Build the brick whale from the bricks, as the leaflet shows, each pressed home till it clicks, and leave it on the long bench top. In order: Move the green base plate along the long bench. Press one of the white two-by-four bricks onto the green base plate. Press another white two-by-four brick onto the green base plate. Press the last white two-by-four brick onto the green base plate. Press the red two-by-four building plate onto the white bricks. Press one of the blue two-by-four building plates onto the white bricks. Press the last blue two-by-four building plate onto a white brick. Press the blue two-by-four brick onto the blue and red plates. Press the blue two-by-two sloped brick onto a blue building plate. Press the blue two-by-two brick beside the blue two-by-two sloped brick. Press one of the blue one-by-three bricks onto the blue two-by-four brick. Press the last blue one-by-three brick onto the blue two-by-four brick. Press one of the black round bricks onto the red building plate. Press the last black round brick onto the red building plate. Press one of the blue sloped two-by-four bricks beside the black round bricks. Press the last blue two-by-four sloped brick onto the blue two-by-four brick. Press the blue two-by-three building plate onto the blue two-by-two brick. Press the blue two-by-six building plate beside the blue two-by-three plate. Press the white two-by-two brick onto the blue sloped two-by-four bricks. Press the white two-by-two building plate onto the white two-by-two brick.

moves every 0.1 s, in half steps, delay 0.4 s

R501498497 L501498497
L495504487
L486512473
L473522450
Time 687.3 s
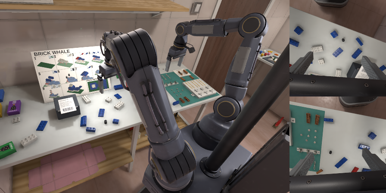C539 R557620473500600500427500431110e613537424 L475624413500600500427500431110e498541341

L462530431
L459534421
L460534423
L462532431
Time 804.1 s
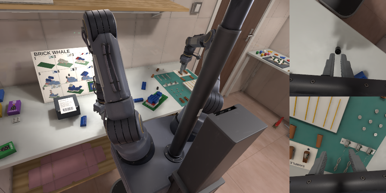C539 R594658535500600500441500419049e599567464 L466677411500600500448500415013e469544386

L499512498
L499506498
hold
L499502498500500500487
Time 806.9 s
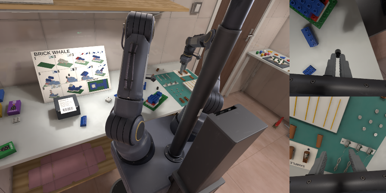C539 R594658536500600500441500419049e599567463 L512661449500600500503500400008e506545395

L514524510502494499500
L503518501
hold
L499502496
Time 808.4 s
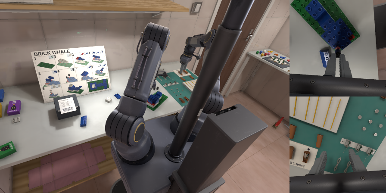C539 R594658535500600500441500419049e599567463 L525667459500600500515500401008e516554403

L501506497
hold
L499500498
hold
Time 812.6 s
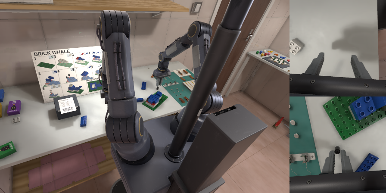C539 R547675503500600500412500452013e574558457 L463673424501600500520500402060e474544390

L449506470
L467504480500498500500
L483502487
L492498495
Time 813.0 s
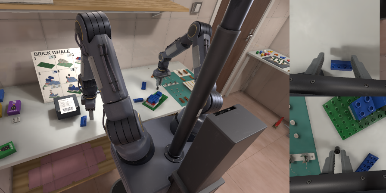C539 R547675503500600500412500452013e574558457 L442676411500600500521500402060e461546383

hold
hold
L502500499
hold
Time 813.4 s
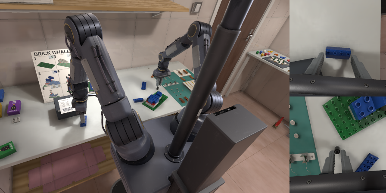C539 R547675503500600500412500452013e574558457 L437677408500600500521500402060e457547381

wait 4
R504500499 L502498499
hold
hold
hold
R501508497
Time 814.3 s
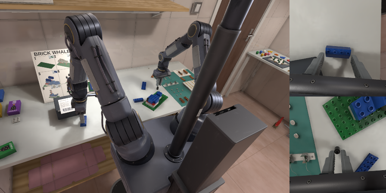C539 R547675503500600500412500452013e574558457 L437677409500600500521500402060e457547381

R501518497
R501524497 L502500499
R502520499500502500500
R502516499
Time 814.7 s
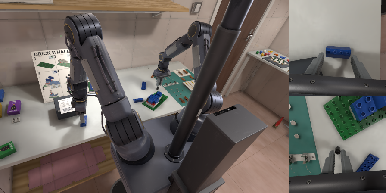C539 R548677503500600500412500452013e574559458 L437677409500600500521500402060e458547381

R502508499500500500500
hold
R499502498500500500487
hold
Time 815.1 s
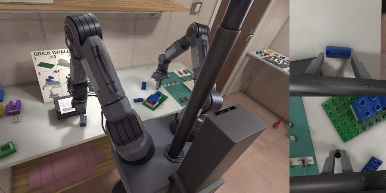C539 R548681503500600500412500453013e572561460 L437677409500600500521500402060e458547382

hold
hold
hold
hold
hold
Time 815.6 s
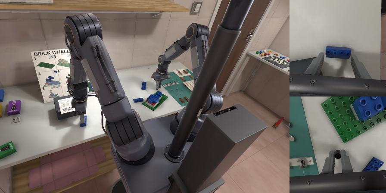C539 R548681503500600500412500453009e572561460 L437677409500600500521500402060e458547382

hold
R501488497
R501470496
R500446487500504500500
R496432472500508500500
R488430443500512500500
R482440415500514500500
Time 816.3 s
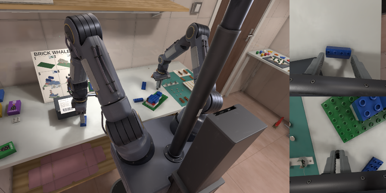C539 R548677503500600500412500453008e573560458 L437677409500600500521500402060e458547382

R479456395500518500500
R478464385500520500500
R477470383499520498500
R476474385499520498500
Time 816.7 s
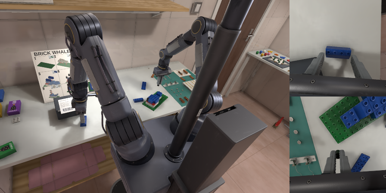C539 R545665492500600501409500460008e575549448 L437677409500600500521500402060e458547382

R478484391498518501500
R482498402498516501500
R487516424498512501500
R489532446500508500500
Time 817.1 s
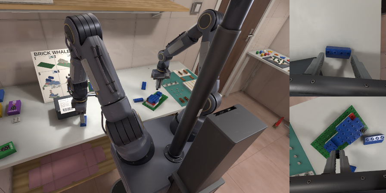C539 R540658466501600501403501475008e575539433 L437677409500600500521500402060e458547382

R493536469500506500500
R500530487
R501518497
hold
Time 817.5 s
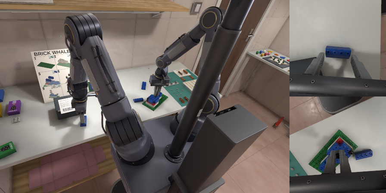C539 R537661452500600501402501482008e571537427 L437677409500600500521500402060e458547382

R501502497
hold
R502500499
hold
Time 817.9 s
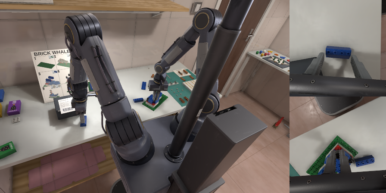C539 R537666451500600500401501484008e567538429 L437677409500600500521500402060e458547382

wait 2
R502504499
R502510499
R502516499
R500518500
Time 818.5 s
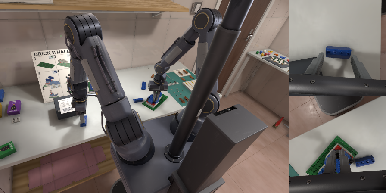C539 R537666451500600500401501484008e567538429 L437677409500600500521500402060e458547382

R500516500
R501512502
R501508502
R502504499
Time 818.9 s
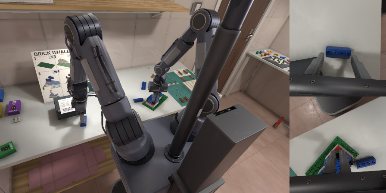C539 R537669451501600500401501484008e564540431 L437677409500600500521500402060e458547382

hold
hold
hold
L504506499
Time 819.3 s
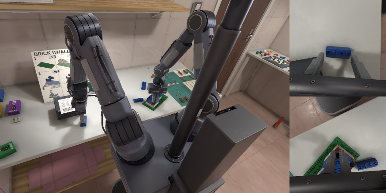C539 R537671451501600500401501484008e563541432 L437677409500600500521500402060e458547382

R499500498 L506514498
R499502498 L506518498
R499504498 L502518499
R502506499 L502512499
R502506499 L501506497500500500483
